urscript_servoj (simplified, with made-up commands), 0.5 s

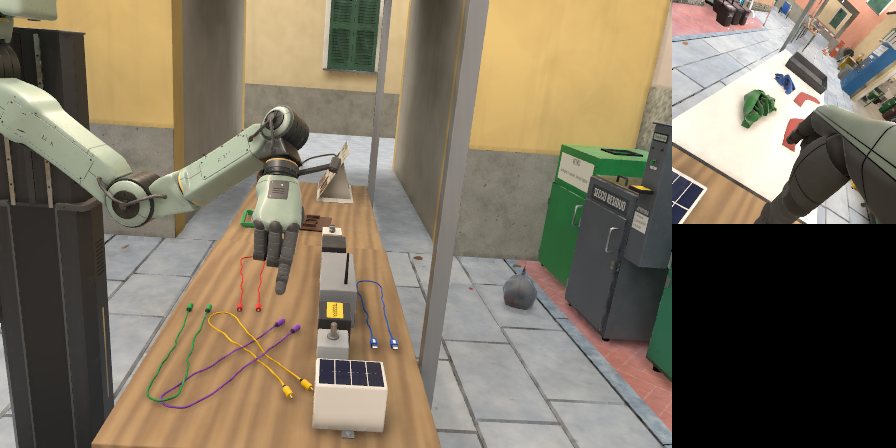R joints -80 50 76 -40 -113 60, 309 645 334, 0 0 -100, 100 0 0, 81, tips 20 -13 147, 20 121 150, 8 53 90, -14 48 80. Torso joints 735. Base. Camera 1192 720 697, -96 1 -29, -1 100 7
servoj([-1.4021, 0.8685, 1.3247, -0.6965, -1.9646, 1.0502])
rq_move(76)
set_thumb([0.020, -0.013, 0.147])
set_index([0.020, 0.121, 0.150])
set_middle([0.008, 0.053, 0.090])
set_ring([-0.014, 0.048, 0.080])
set_torso([0.735])
set_base([0.000, 0.000, 0.0000])

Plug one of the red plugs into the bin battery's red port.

servoj([-1.4047, 0.8656, 1.3289, -0.6996, -1.9664, 1.0500])
set_thumb([0.019, -0.013, 0.148])
set_index([0.020, 0.125, 0.148])
set_middle([0.007, 0.052, 0.090])
set_base([-0.040, 0.000, 0.0020])
